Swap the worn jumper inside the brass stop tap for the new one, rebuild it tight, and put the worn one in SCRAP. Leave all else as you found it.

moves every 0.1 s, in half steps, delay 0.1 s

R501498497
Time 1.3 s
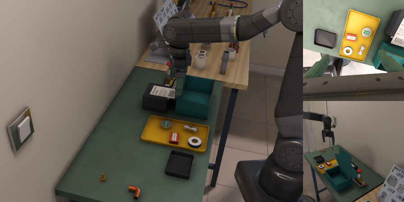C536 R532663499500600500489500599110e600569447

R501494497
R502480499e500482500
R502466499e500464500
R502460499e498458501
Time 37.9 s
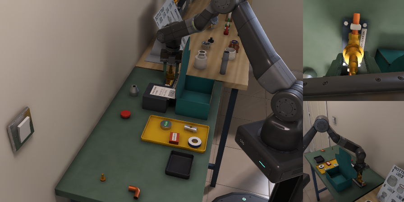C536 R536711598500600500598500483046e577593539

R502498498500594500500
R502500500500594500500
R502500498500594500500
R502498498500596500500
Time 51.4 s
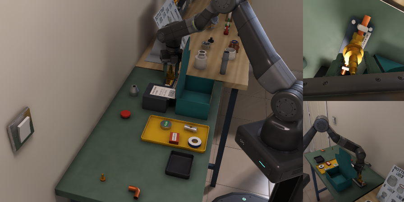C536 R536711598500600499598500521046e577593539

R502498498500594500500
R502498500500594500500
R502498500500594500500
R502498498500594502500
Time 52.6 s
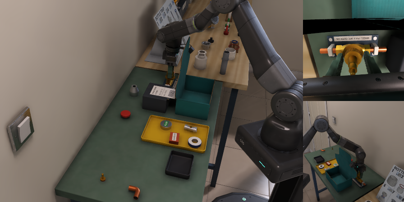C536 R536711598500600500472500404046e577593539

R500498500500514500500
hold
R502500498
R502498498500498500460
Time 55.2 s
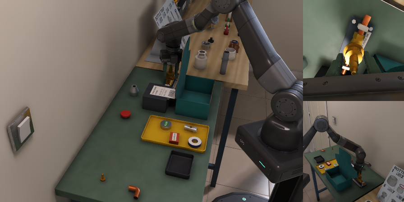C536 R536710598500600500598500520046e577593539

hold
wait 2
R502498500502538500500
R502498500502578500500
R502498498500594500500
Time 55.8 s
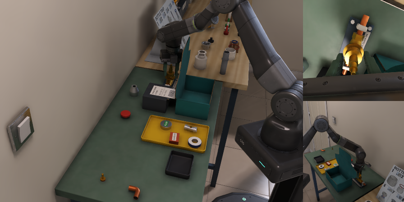C536 R536710598500600500600500509046e577593539

R502500498500594500500
R502500498500594500500
R502498498500594502500
R502498500500596502500
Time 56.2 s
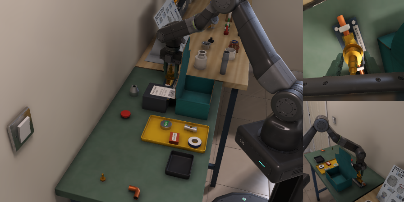C536 R536710598500600500581500442046e577593539

R502498500500596500500
R502500498500594500500
R500500498500594500500
R502498498500594500500
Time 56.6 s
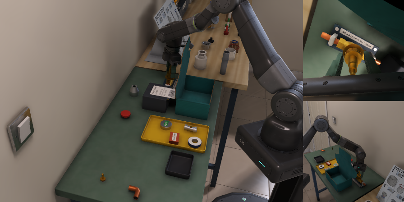C536 R536710598500600500523500403046e577593539

R502498498500590500460
R502498500500562500460
R502498500500532500460
R502498498500514500463
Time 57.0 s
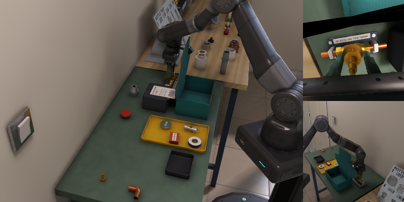C536 R536710598500600500463500407037e577593539

hold
hold
hold
hold
R502498498500460500500
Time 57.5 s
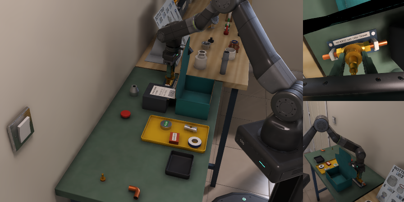C536 R536710598500600500457500410036e577593539

R502498498500420500500
R502496498500406500500
R501496496500404500500
R501496496500404500500
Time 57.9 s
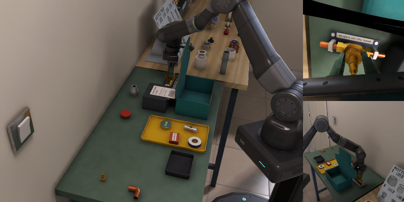C536 R536710598500600500511500401036e577593539

R501496496500404500500
R501494496500404500500
R501494496500404500500
R501494496500404500500
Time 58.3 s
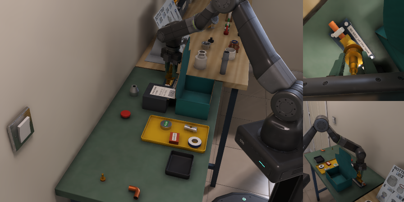C536 R536710598500600500574500432036e577593539

R501492496500404500500
R501492496500404500500
R501492496500410500500
R501494496500436500500
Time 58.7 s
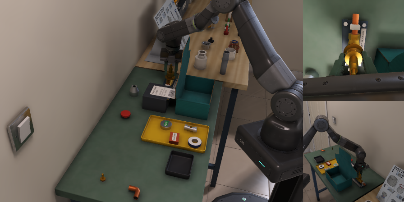C536 R536710598500600500600500497036e577593539

R501496496498466500500
R501498496498486500500
hold
hold
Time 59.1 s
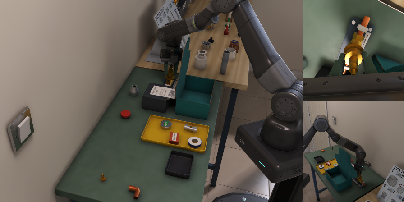C536 R536710598500600500598500520036e577593539

R501484496
R501466494
R493440487
R479426480
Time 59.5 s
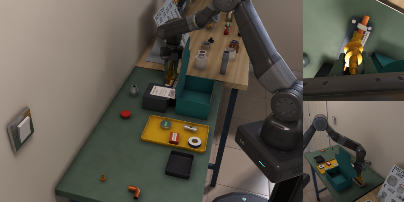C536 R536705597500600500598500520036e578591537

R452446461
R432478441
R419498432
R419502432
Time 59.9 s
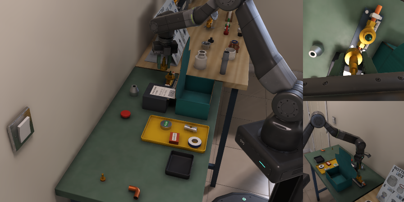C536 R524696588500600500598500520036e577587530

R419504432
R419504432
R419504432
R421504432
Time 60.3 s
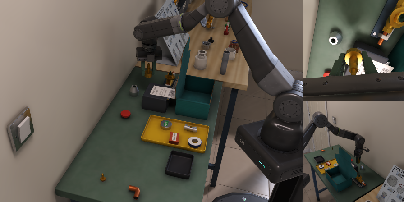C536 R506697573501600500598500520036e568591523

R421508432
R426516435
R444548451
R467578471
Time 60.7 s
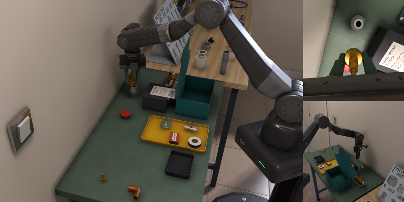C536 R488701559500600500598500520036e559597516

R487590489
R499586496
R504566499
R504542499
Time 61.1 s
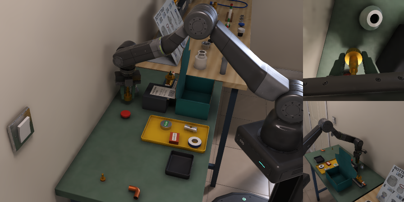C536 R485720557500600500598500520036e551608516

R504522499
R504514499
R502506500
R502500500
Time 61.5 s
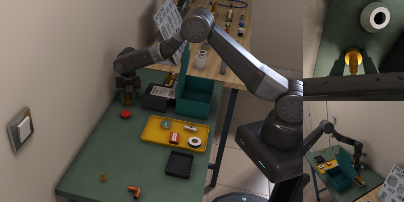C536 R486726557500600500598500520036e549611517

hold
hold
R502500500500500500520
hold
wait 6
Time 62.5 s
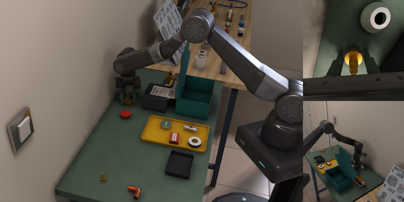C536 R485726557500600500598500520055e548612517

hold
hold
hold
R502484498
R502466498
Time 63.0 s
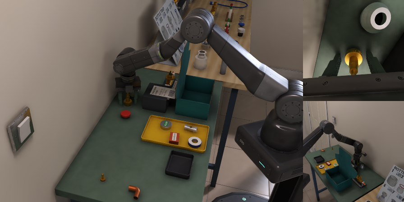C536 R485726557500600500598500520056e548612517

R504438499
R504416501500500500474
R512402508
R524406515
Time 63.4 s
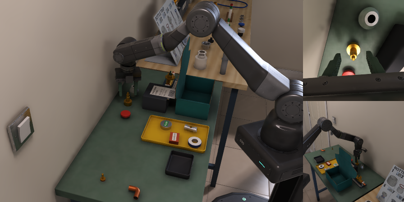C536 R486711557500600500598500520056e552605516

R547432535500502500500
R569464554500504500500
R582484566500506500500
R584490565
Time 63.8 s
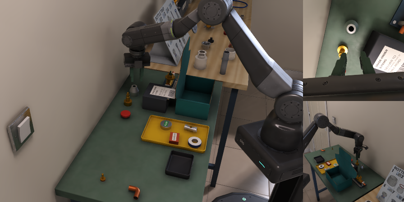C536 R497699566500600500598500518030e561595518

R584490565502504500500
R584490565502504500500
R584492565500504500500
R582492566500504500500
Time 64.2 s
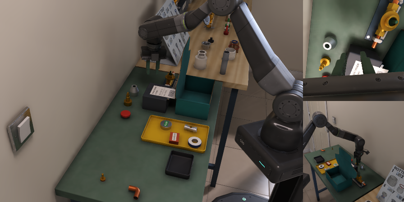C536 R515698581500600500599500515030e571590525

R584494565500504500500
R579500562500504500500
R562524550
R542548532502502498500
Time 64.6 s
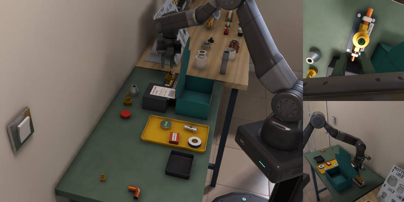C536 R532698595499600499599501512030e579587533

R520548514
R507534503500500500469
R502518498
R502510498
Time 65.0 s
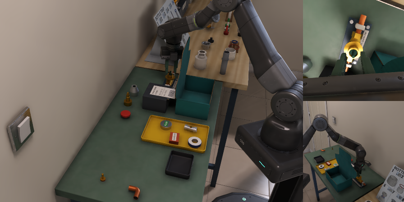C536 R536707598500600499599500512030e578591538

hold
hold
hold
hold
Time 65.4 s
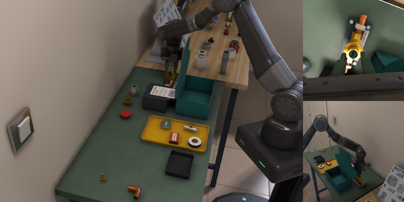C536 R536708598500600500599500512027e578592538

hold
hold
R502484498
R499466494
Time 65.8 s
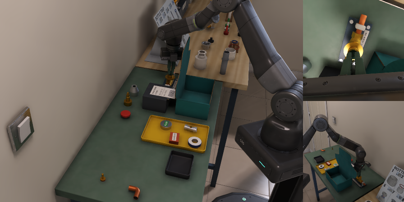C536 R536708598500600499599500512006e578592538

R489444478
R477436454
R465450428
R455472410
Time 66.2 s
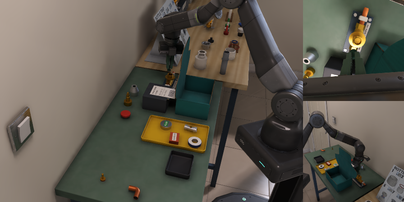C536 R532696591500600500599500512006e580586532

R452484402
R451486400500500500500
R451486400
R451486400
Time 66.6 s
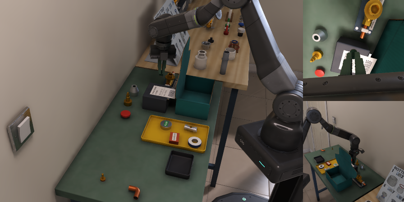C536 R521693570500600500599500512006e578582520

R452486402
R452486402
R452484402
R452484402
